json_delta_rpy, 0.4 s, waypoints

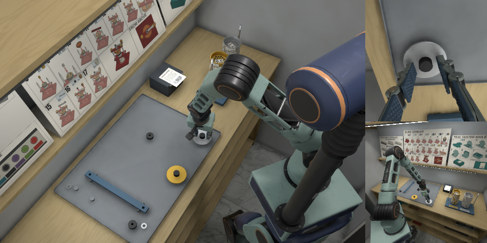R 412 192 40, 20 -16 -97, 63 78 0, 40. Base. Camera -323 571 1252, 55 -22 -81, -37 -93 0

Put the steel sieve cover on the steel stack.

{"arm": {"position": {"x": 0.0, "y": -0.3, "z": 0.2}, "grip": 0.12}, "base": {"forward": -0.1, "left": -0.1, "turn_left": 0.0}}
